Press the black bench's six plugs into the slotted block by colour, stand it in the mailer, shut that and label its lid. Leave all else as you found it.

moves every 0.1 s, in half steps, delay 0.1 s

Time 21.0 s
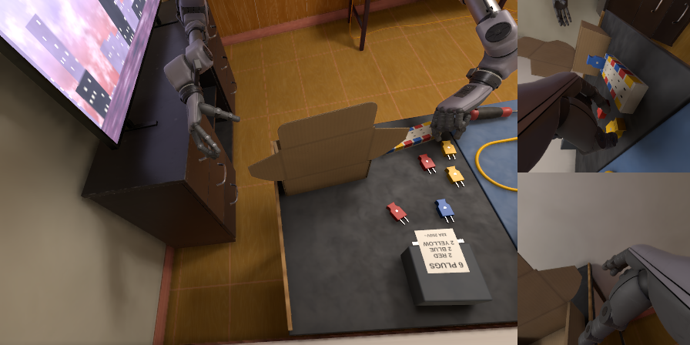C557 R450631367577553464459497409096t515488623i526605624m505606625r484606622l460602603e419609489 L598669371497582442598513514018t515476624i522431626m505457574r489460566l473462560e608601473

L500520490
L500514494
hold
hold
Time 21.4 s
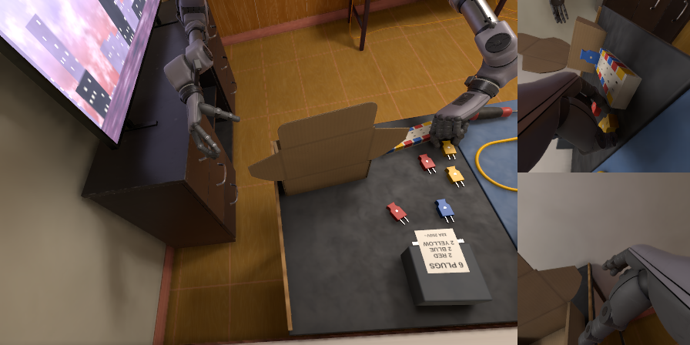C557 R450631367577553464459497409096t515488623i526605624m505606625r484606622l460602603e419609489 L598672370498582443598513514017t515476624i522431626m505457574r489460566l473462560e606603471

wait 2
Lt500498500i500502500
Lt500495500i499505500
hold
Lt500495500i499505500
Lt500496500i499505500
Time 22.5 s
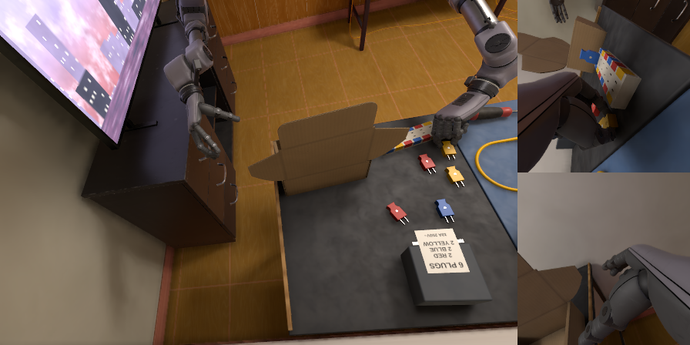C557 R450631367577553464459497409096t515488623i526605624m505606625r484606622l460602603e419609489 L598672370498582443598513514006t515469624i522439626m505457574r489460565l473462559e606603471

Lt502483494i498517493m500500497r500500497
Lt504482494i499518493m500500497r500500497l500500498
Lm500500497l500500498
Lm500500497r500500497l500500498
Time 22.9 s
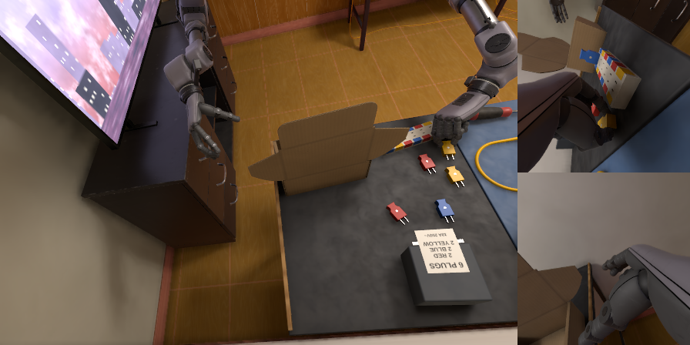C557 R450631367577553464459497409096t515488623i526605624m505606625r484606622l460602603e419609489 L598672370498582443598513514004t513467623i522440625m505457570r489460561l473462556e606603471

Lt505484495i499517494m500500497r500499497l500500498
L500496500i499516494m500500497l500499498
L500492500502498500500t505485495i499515494m500500497r500499498l500499498
L498486500504494504500t504486496i499514495m500500497r500499498l500499498
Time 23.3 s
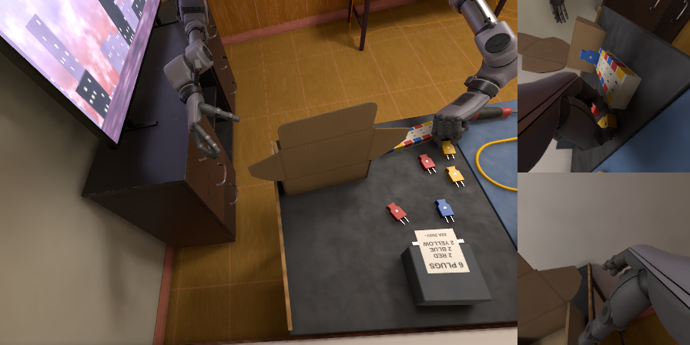C557 R450631367577553464459497409096t515488623i526605624m505606625r484606622l460602603e419609489 L597672370498582443598513515004t514468624i522440625m505457565r488459558l473462553e606603471

L496482500510488512500t504487496i499513495m500499498
L492478500516478522500t504488497r500499499l500499499
L486474500524470530500i499512496m500499499r500499499l500499499
L480474500528464534500t503488497m500499499
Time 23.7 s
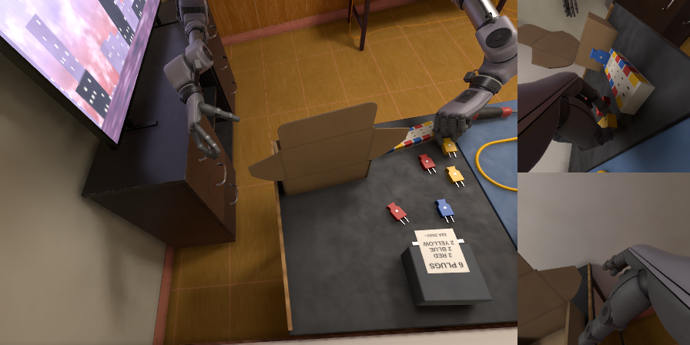C557 R450631367577553464459497409096t515488623i526605624m505606625r484606622l460602603e419609489 L596668370494587452592524530006t515468624i522440625m505456563r488457556l472460551e608602472

L476474500531460538500t503488497i499511496
L472478502531458540500t502489497
L470478504531458542500t502490497i499510496
L468478504531458542500
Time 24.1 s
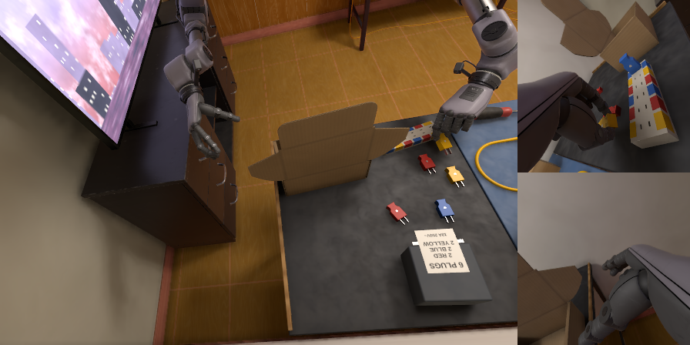C557 R450631367577553464459497409096t515488623i526605624m505606625r484606622l460602603e419609489 L590663371482592466573536558006t515468624i522440625m505455562r488457556l472460551e608601475

L466478506533460540500i499509497
L464478506533458542500t503488497i499511496
L464480506533458542500t503487496i499513495
L466484506531458540500
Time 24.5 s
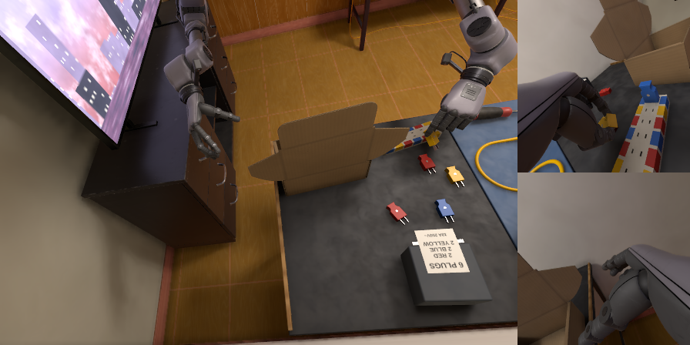C557 R450631367577553464459497409096t515488623i526605624m505606625r484606622l460602603e419609489 L582658373460589481536535586006t515468624i522439625m505455562r488457556l472460551e605602480

L466486508531458540500
L466490508531458540500t503487496
L468492508533458540500
L470494508533458540500t503486496
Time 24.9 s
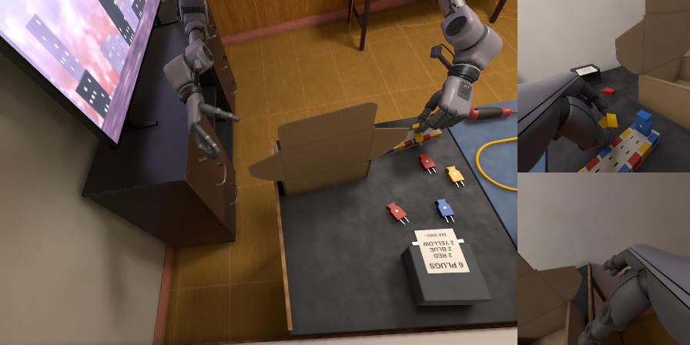C557 R450631367577553464459497409096t515488623i526605624m505606625r484606622l460602603e419609489 L574655374440579486500518598006t515468624i522440625m505455562r488457556l472460551e599605484

L472496510533458542500
L476502512531460540500
L482506510528464534500
L488510506522470526500
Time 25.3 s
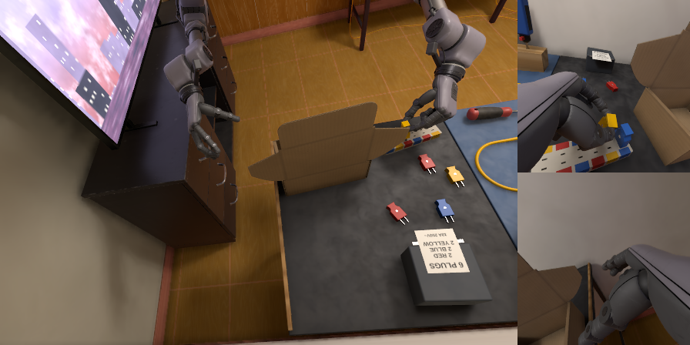C557 R450631367577553464459497409096t515488623i526605624m505606625r484606622l460602603e419609489 L569655376426565483474495596006t515468624i522440625m505455562r488457556l472460551e592608489

L492510504516480520500
L496510502508490510500
L500508502504496504500
hold
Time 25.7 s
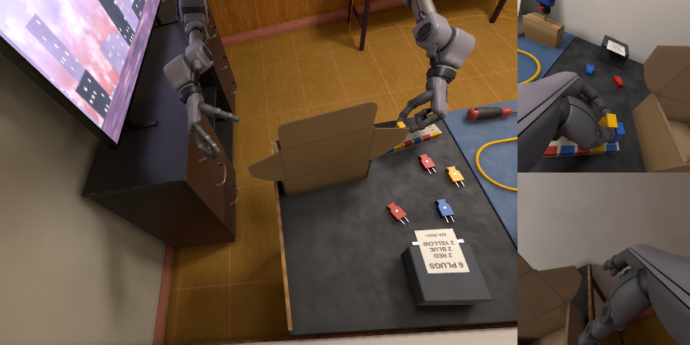C557 R450631367577553464459497409096t515488623i526605624m505606625r484606622l460602603e419609489 L567657377421557479463482591006t515468624i522440625m505455562r488457556l472460551e588609490

hold
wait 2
L498502500
L498506500
L498510500
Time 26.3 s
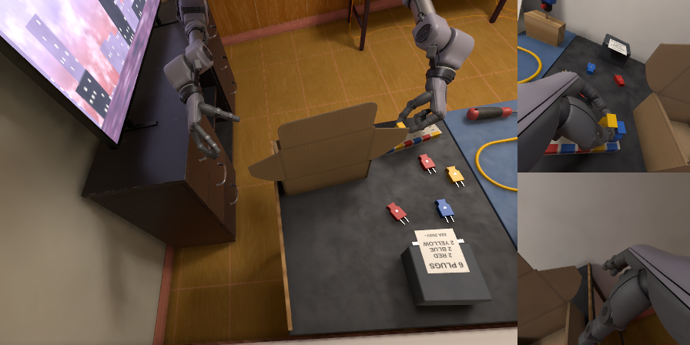C557 R450631367577553464459497409096t515488623i526605624m505606625r484606622l460602603e419609489 L567657377421558479463482591006t515468624i522440625m505455562r488457556l472460551e588609490

L500512500
L500510500
L500506500
L500504500
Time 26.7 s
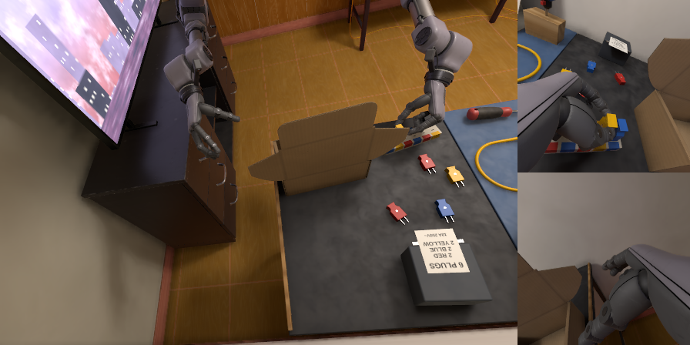C557 R450631367577553464459497409096t515488623i526605624m505606625r484606622l460602603e419609489 L567659377421557479463482591006t515468624i522440625m505455562r488457556l472460551e587610489

hold
hold
hold
L500502500
